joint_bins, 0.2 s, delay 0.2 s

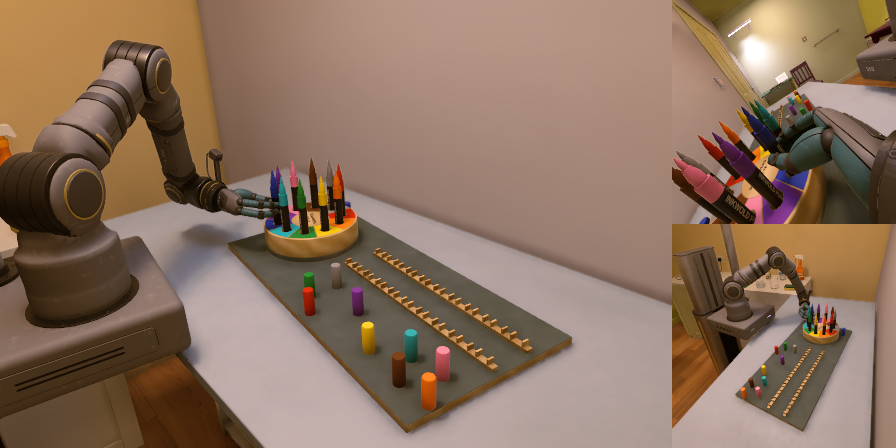R joints -42 56 14 98 108 -101 61, 427 157 102, 90 -40 -20, -41 -91 0, 11, tips 13 27 105, 17 51 105, 4 52 105. Torso joints 551. Base. Camera 63 -745 474, 44 80 -40, 86 -51 -7

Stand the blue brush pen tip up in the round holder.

128 129 128 127 128 128 128 46 129 127 128 128 131 128 128 131 128 128 128 128 128
